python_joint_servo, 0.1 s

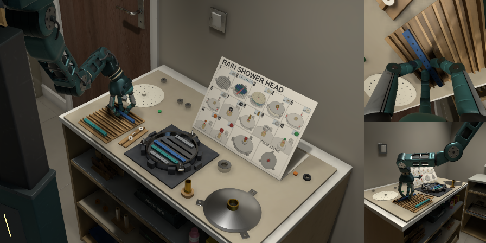R joints -9 22 63 -40 -87 -87, 507 -1 44, 0 0 -100, -16 99 0, 19, tips 0 -17 153, 17 10 153, -14 8 153. Torso joints 797. Base. Camera -820 -784 1171, 74 29 -61, 39 -92 3
arm.servo_j([-0.165, 0.391, 1.106, -0.698, -1.518, -1.517])
arm.gripper.move(0.019)
arm.move_thumb(0.000, -0.017, 0.153)
arm.move_index(0.017, 0.010, 0.153)
arm.move_middle(-0.014, 0.008, 0.153)
torso.move(0.797)
base.move(0.000, 0.000, 0.000)

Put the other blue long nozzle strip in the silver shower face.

arm.gripper.move(0.015)
arm.move_thumb(0.000, -0.018, 0.153)
arm.move_middle(-0.010, 0.006, 0.153)
